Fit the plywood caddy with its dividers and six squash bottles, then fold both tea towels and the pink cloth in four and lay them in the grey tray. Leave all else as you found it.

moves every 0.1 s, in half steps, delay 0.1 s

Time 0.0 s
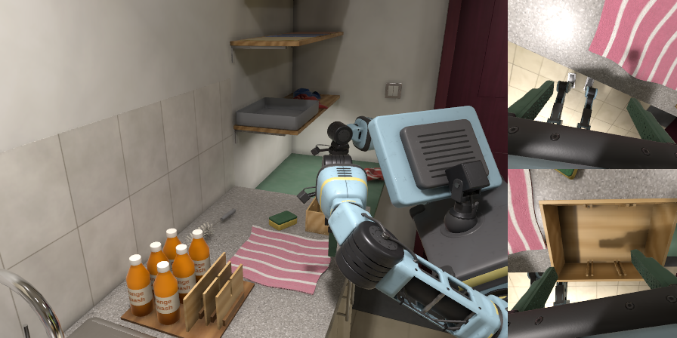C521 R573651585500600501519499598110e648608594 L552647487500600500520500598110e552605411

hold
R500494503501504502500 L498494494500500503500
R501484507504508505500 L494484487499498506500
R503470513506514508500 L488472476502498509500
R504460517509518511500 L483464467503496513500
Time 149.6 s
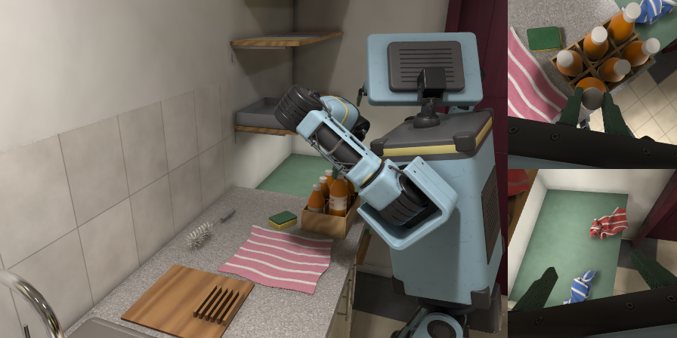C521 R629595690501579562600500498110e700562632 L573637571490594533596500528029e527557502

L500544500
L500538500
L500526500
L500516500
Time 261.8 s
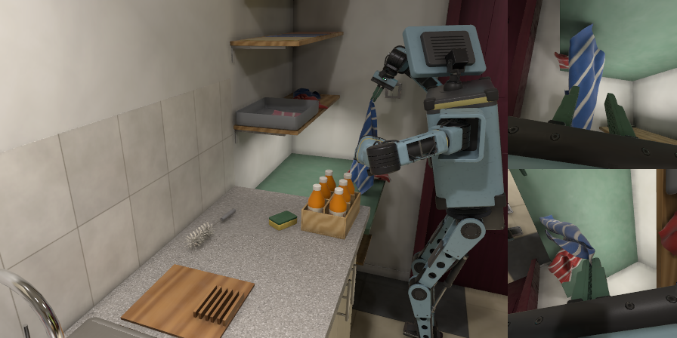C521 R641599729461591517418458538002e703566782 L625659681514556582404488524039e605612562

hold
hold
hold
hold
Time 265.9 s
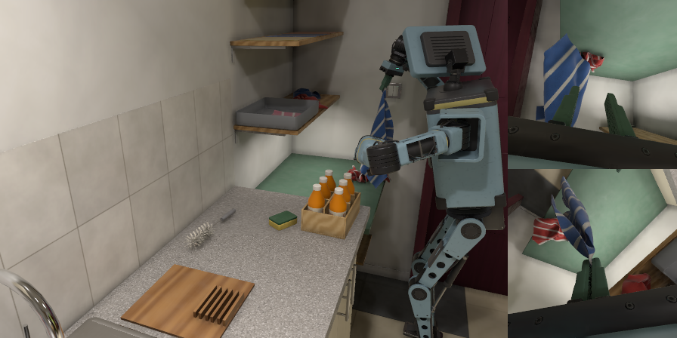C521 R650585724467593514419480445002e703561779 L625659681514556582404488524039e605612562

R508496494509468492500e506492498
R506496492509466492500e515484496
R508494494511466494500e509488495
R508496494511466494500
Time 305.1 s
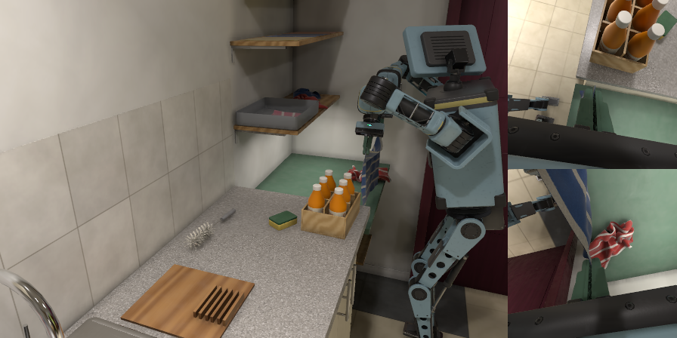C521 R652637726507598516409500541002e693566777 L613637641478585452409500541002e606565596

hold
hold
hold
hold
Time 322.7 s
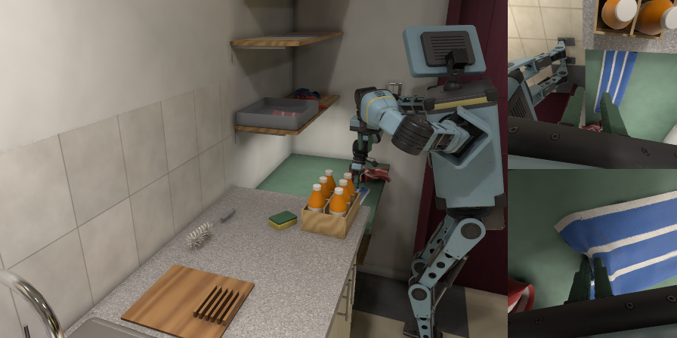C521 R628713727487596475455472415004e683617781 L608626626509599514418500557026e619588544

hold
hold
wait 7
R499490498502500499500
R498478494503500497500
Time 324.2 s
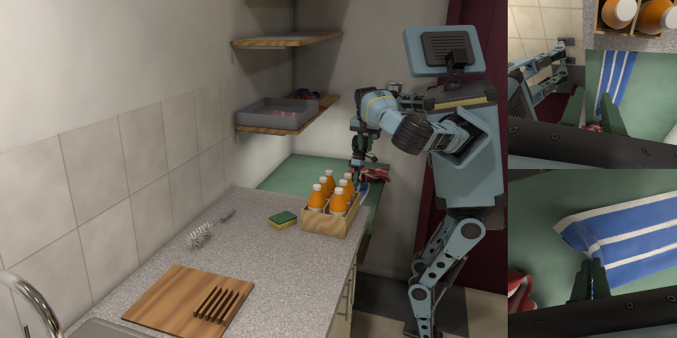C521 R626704723489597479455477414004e679610779 L608626626509599514418500557026e619588544

R483460467507500496500
R486468473507500496500
R489478480505500496500
R491484486503500497500
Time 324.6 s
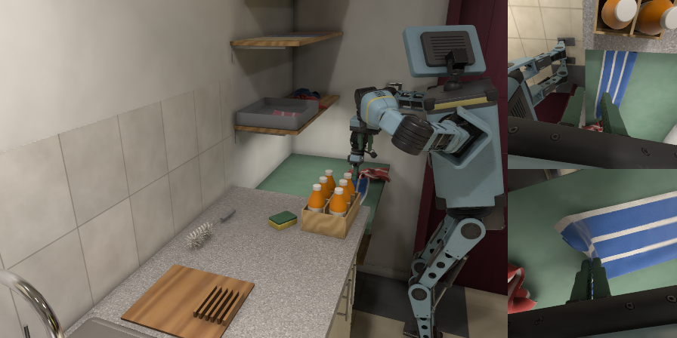C521 R623696717492598484454482413004e674606775 L608627626509599514418500557026e619588544

hold
hold
hold
hold
hold
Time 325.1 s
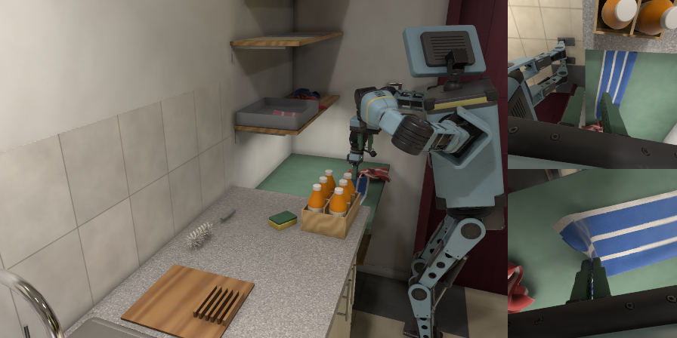C521 R623695717492598485454483413004e673605774 L608627626509599514418500557026e619588544

R505494509502500499500
R511488520506500498500
R517482530509500495500
R520478538511500494500
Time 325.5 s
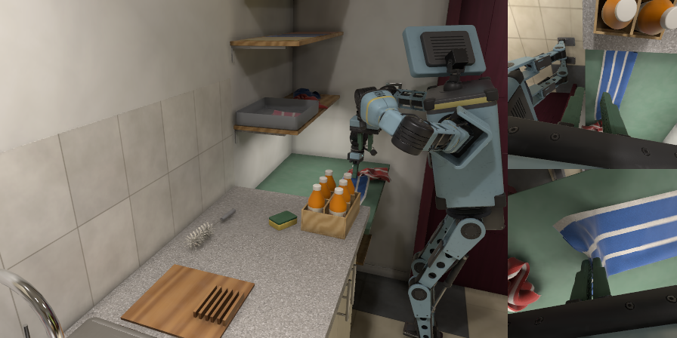C521 R625693720494599488454486412004e675603775 L608627626509599514418500557026e619588544

R523474544511500494500e520468515
R525476549512500493500e520468515
R527480555515500493500e521474514
R530490556516500492500e519482513
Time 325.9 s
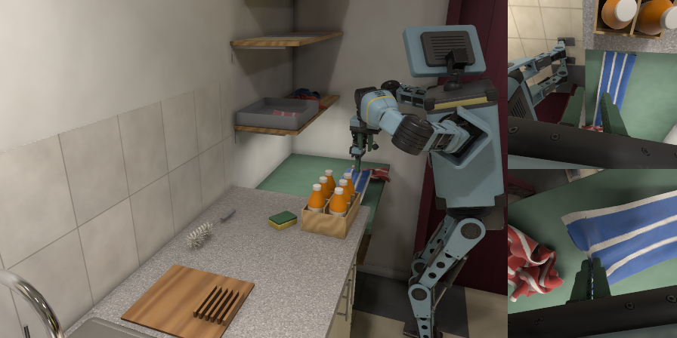C521 R630688731498600497453496412004e680597779 L608627626510599514418500557026e619588544

R528490557516500492500e517482512
R530498556515500490500e516488510
R523494551515500493500
R521496542512500493500e517500512
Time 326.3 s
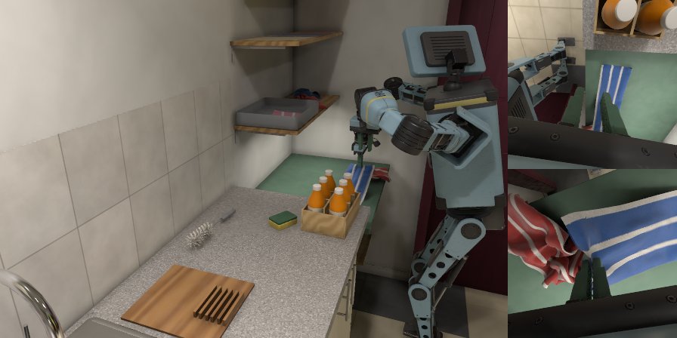C521 R636687742504600508453509412004e684594781 L608626626509599514418499557026e619587544

R516500529509500495500e516512513
R509500521506500498500e512512511
Re507506505
R503500503
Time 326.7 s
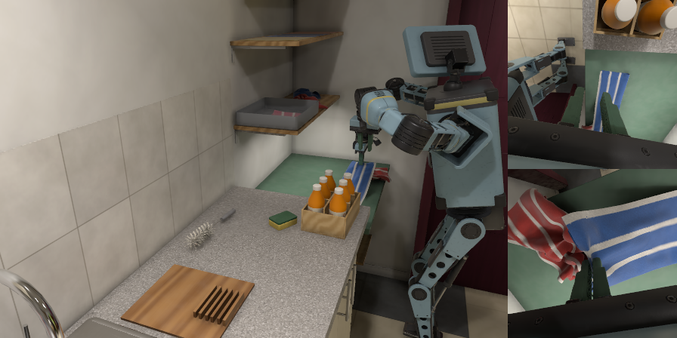C521 R639687747507599512454514412004e686596784 L608627626510599514418500557026e619588544

hold
hold
hold
hold
hold
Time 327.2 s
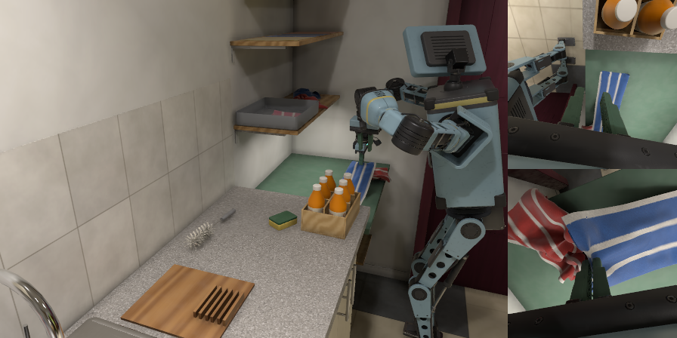C521 R639687747506599512454514412004e687596784 L608627626509599514418500557026e619587544

hold
R501500502 B501501500
R504500502 B502502500
R508500504 B504503500
R513500503 B505504500
R515500506 B506506500
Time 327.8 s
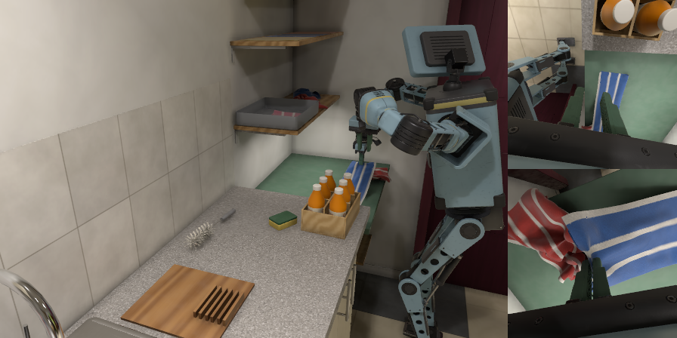C521 R639687747506599512454513412004e686596784 L606626625509599514418500557026e617587543

R519500508 B508507500
R522500508 B509508499
R525500508 B510509499
R527500511 B511510500
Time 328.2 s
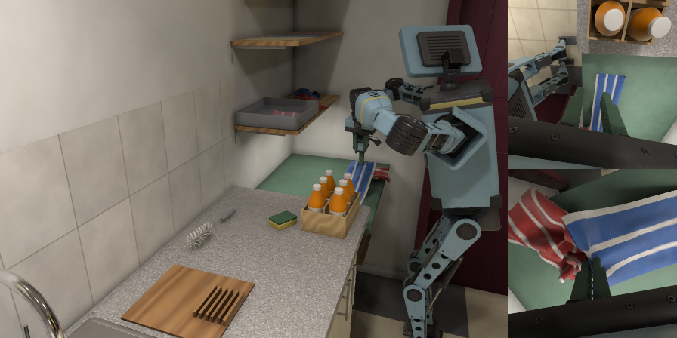C521 R639687747506599512453513413004e686596785 L601627624509599514418500557026e612587542

R529500510 B512510500
R529500510502500499500 B512510500
R530500509 B512511499
R529500510 B512511499
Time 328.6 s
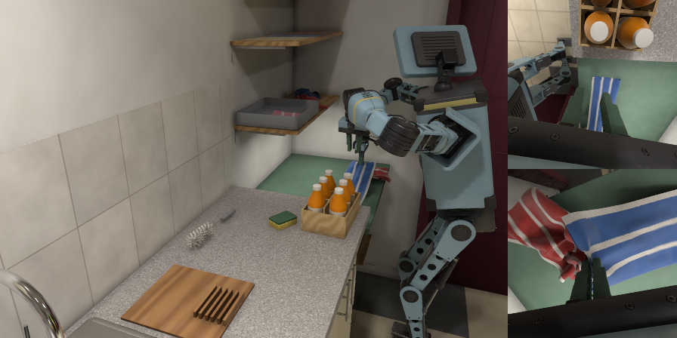C521 R639687747507599512454514413004e685596786 L595627622510599514418500557026e606587540

R529500510 B511510500
R528500509 B511509500
R526500510 B510509500
R523500509 B509509500
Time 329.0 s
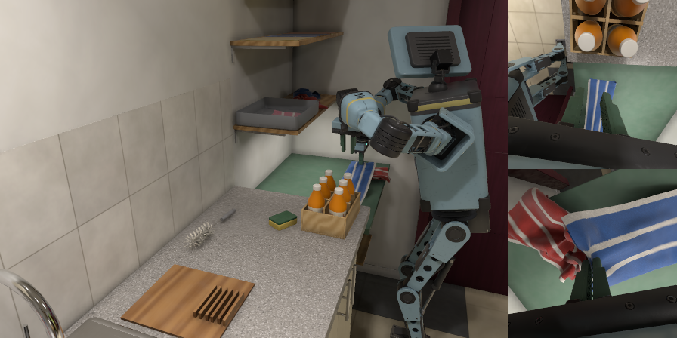C521 R639687747506599512453514413004e685596786 L589627620510599514418500557026e600587538

R521500506 B508508500
R518500503e514494504 B507506499
R515500506 B506505499
R509500505 B504503500
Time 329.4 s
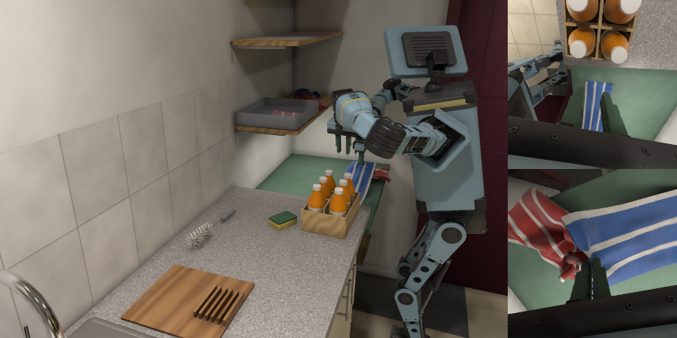C521 R639687747507599512453514413004e684595786 L585626619510598514418500557026e595587537

R505500503 B502502500
hold
R503500500
hold
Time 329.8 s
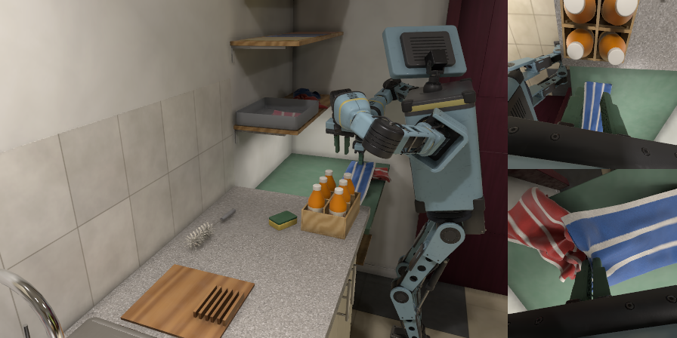C521 R639687747507599512453514413004e684595786 L584627619510599514418500557026e595587537

L500500500
hold
hold
R496496488e494508499
R487490475498500501500e487516497
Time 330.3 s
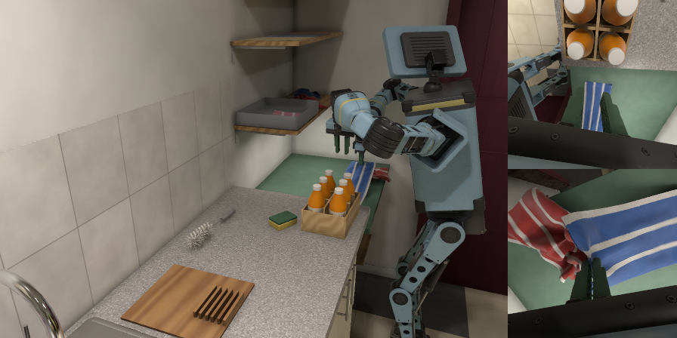C521 R638686746507599512453514413004e684596786 L584626619509599514418500557026e595587537

R478484461
R474482452498500501500
R472480443497498503500
R471478439496498501500
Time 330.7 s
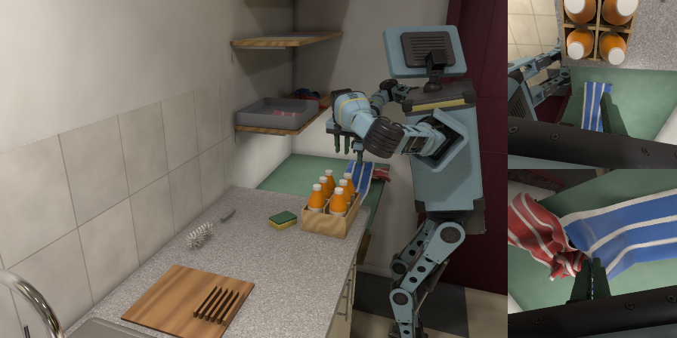C521 R633683736505599511454512412004e676597783 L584627619510599514418500557026e595587537

R468480438
R467486437
R467490434502500499500e432492457
R468492436e432492452
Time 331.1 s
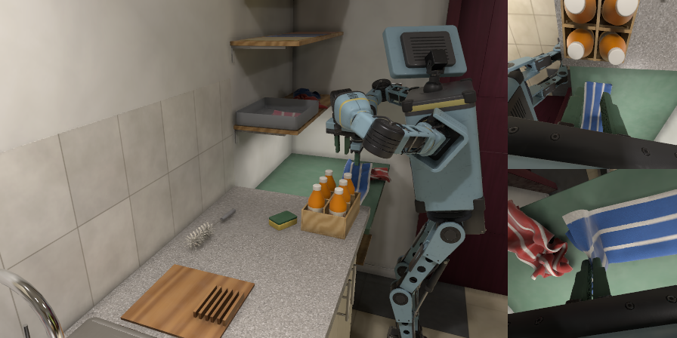C521 R626679723506599510454512412004e663595776 L584627619510599514418500557026e595587537

R468494436503500500500
R469498437503500497500
R468502438503500497500
R468510438504500499500
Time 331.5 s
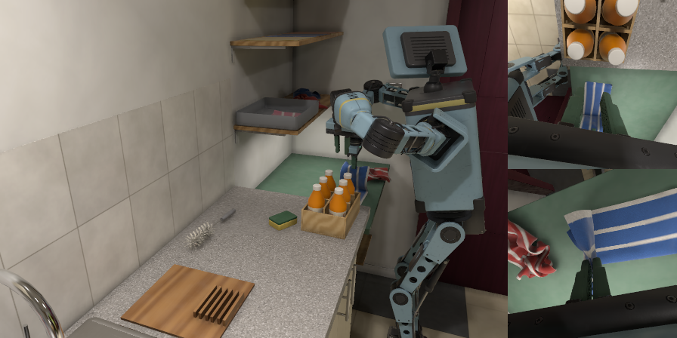C521 R619679710507599513454515412004e649596765 L584627619510599514418500557026e595587537

R469516437506500498500
R469518437506500498500e446512433
R469520437504500499500e450512432
R472522440506500498500
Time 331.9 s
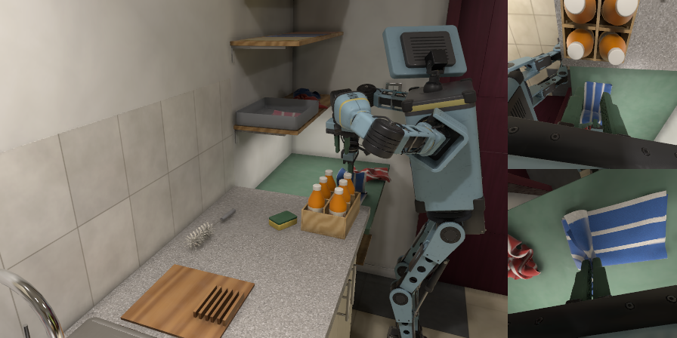C521 R612683696509598517454519413004e637599751 L584627619510599514418500557026e595588537

R472528443507500496500
R471532446507500496500
R475538448507500496500
R477540449507500496500
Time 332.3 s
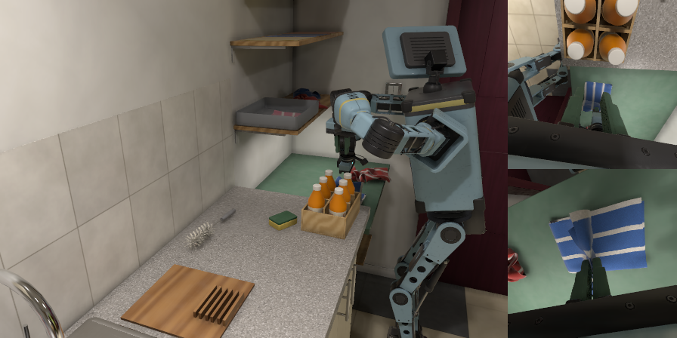C521 R606690685512597522455525415004e629605735 L584627619509599514418500557026e595588537

R478544451507500496500
R481546454507500496500
R483542460507500496500e491532432
R486536467506498498500e493526441
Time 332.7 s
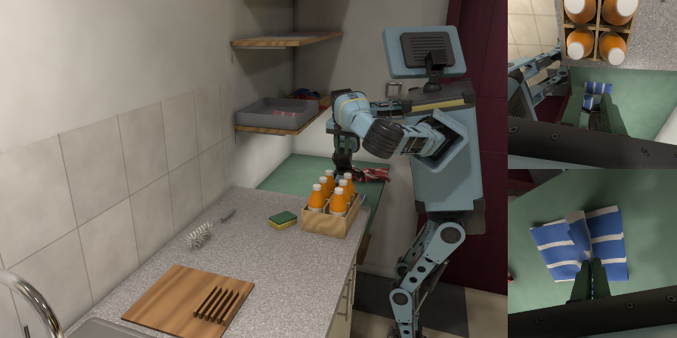C521 R601699675515595528455532416004e626614720 L584627619510599514418500557026e595588537

R489526478504498499500
R496520485
R496508493
hold
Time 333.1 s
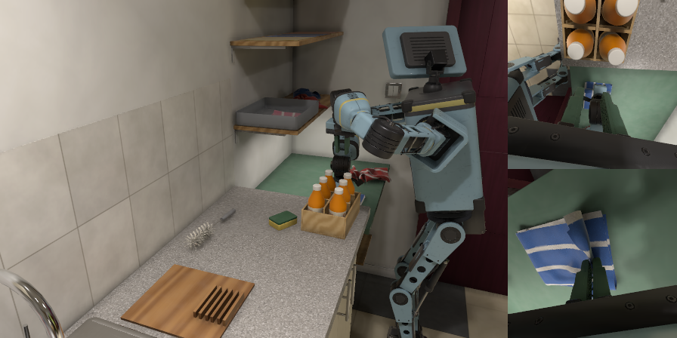C521 R600703671515594530456534417004e625617714 L584626619509599514418500557026e595588537

R500500500502500499500
hold
hold
hold
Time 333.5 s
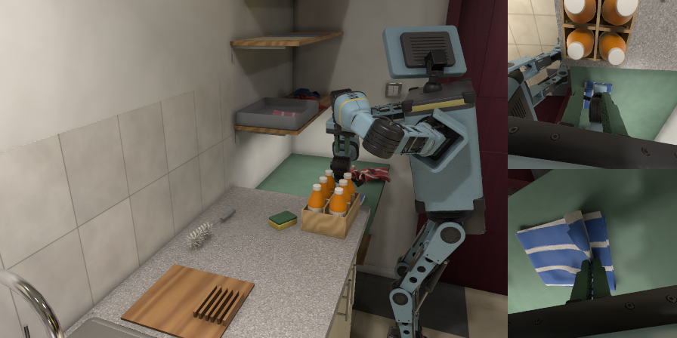C521 R600703671516594530457534417004e625617714 L584627619510599514418500557026e595588537

hold
Re504516507
Re509534514
Re510544515
Re511544514
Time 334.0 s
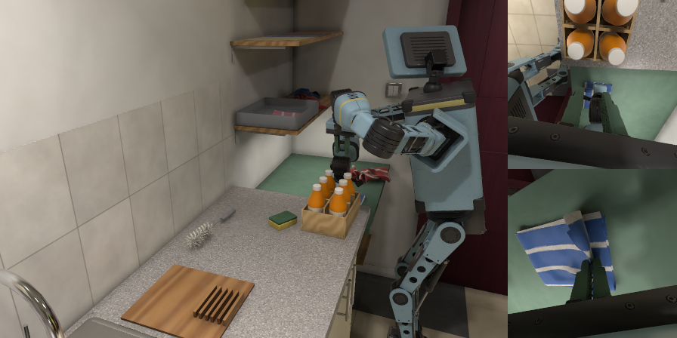C521 R599703671516594530457534417004e627623716 L584626619509599514418500557026e595587537

R499504498e509536505
R496506495503500500500e505520491
R496512493504500499500
R498518488506500498500
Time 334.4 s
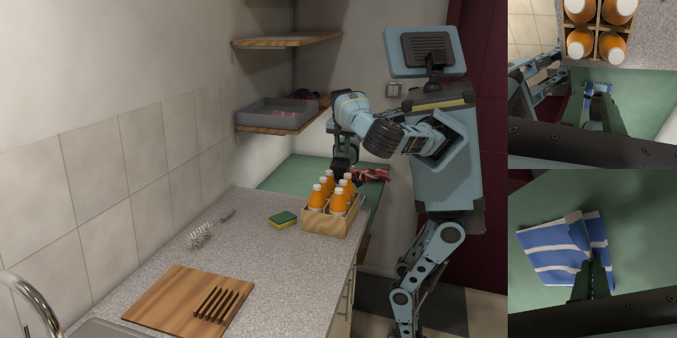C521 R599705671516593532457536417004e628629715 L584626619509599514418500557026e595587537

R496520488506500498500
R497520490506500498500
R498518491505500496500e505520475
R499516496503500497500e506518482
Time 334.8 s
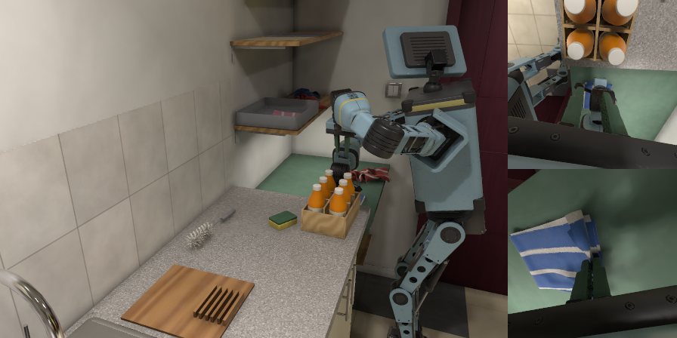C521 R598709668518592535457540419004e629632708 L584627619510599514418500557026e595588537

R499512498
R498504501
hold
hold
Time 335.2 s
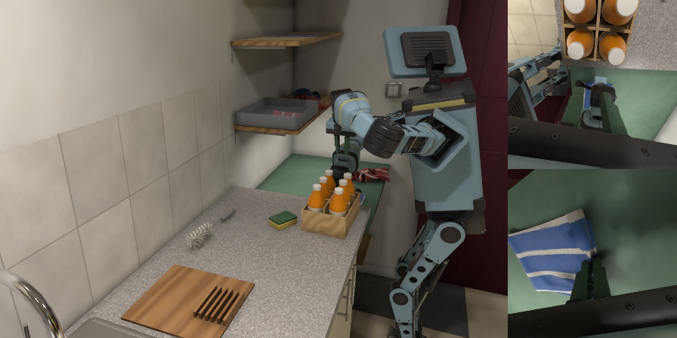C521 R598710668519591536457540419004e629633707 L584627619510599514418500557026e595587537

hold
R500496510498500501500
R502494519494500502500
R502498522491500505500
R504502517491500505512
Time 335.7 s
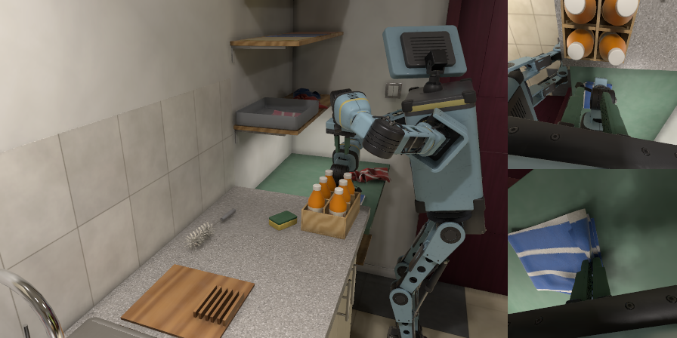C521 R599710671517593533457537418004e629633713 L584627619510599514418500557026e595587537

R502502509494500502500
R499500496494500502515
R493498485491500505500
R489496478485500507504
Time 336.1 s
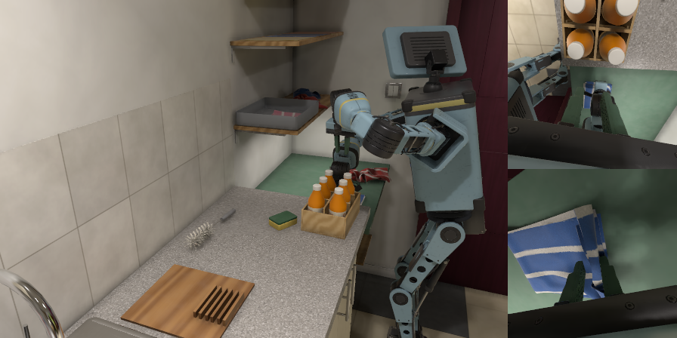C521 R599710671515595528456532416028e630633717 L584627619510599514418500557026e595587537

R487494472482500510500
R486494467480502511500
R486490467482502510500
R487484472484500508504
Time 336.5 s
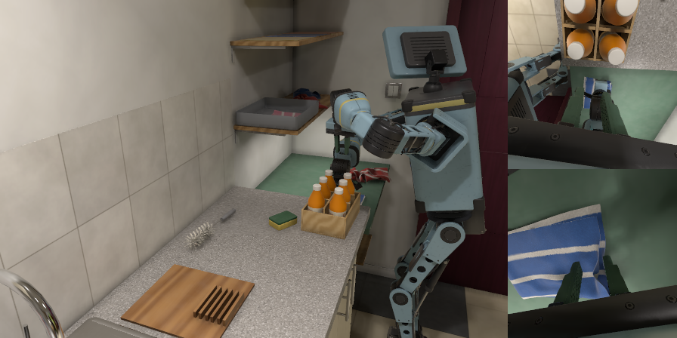C521 R596709665508599515454517413032e630633719 L584627619510599514418500557026e595587537

R491470479485498507500
R495456491489500506504
R501442504491500505500e497468534
R508436516493500504504
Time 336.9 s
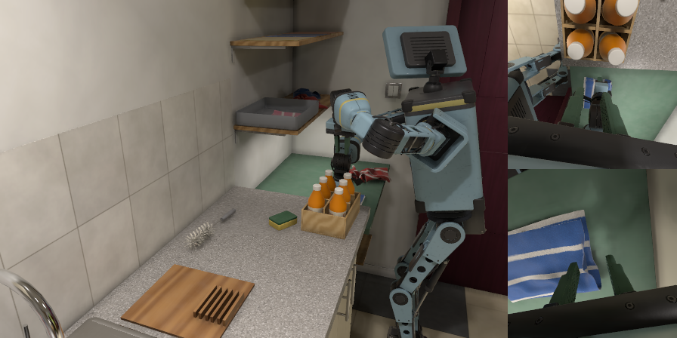C521 R594701662503600506453506412040e630629724 L584627619510599514418500557026e595587537

R514440533493500504500
R522452546493500504500
R525466557493500504500
R526480561491500502500
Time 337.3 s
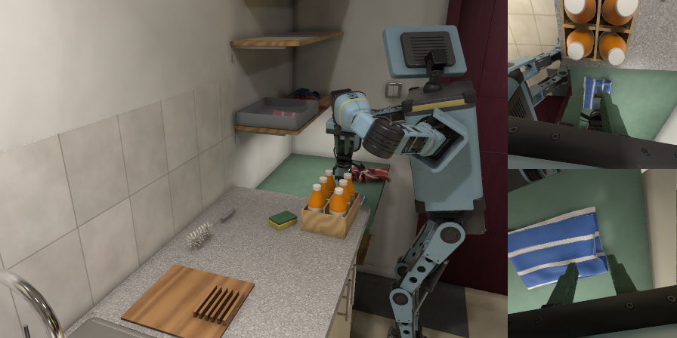C521 R598689669499600500453500411044e633624739 L584627619510598514418500557026e595587537

R524490555491500502500
R523496544
R515500524
R504500507500500500500
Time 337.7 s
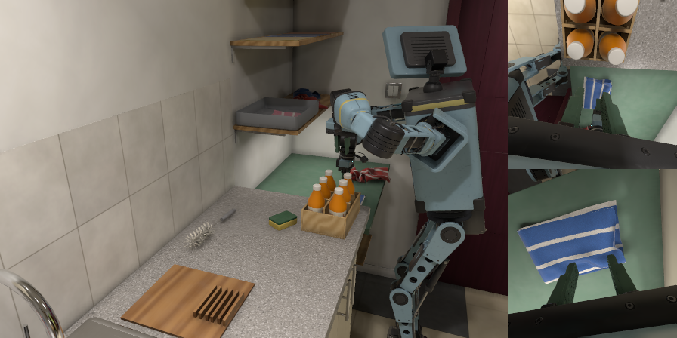C521 R603687680498600495453495412044e639624750 L584627619510599514418500557026e595587537

hold
hold
R501502504 L498490504497506503500
R505504509 L498480510495512507500
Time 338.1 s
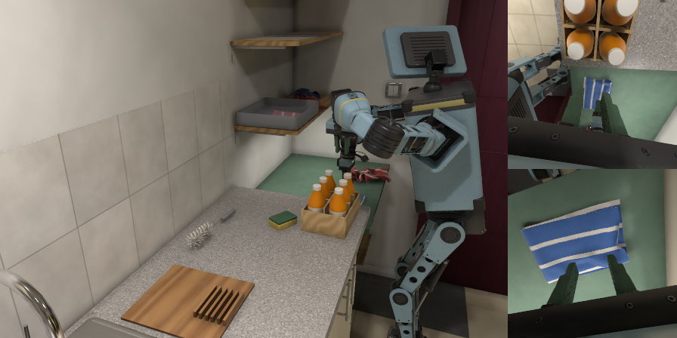C521 R603687680497600495453495412044e639624751 L584626619509599514418500557026e594587537

R507506515498500501500 L496470514494520508500
R508506516497500503500 L495460517490524510500
R510506518 L494454518490528513500
R509506521497500500500 L494452521489530514500
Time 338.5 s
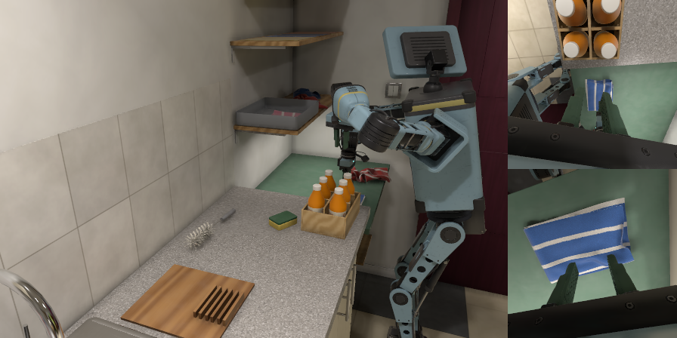C521 R605688683496600494454493412044e642624754 L583619622504600507428498569026e591581544

R509506521496500501500 L492452519489530514500
R509506521e517496525 L492450522489530514500e492458540
R509506521497500503500 L492450522489532514500
R509504521 L492450522489532514500
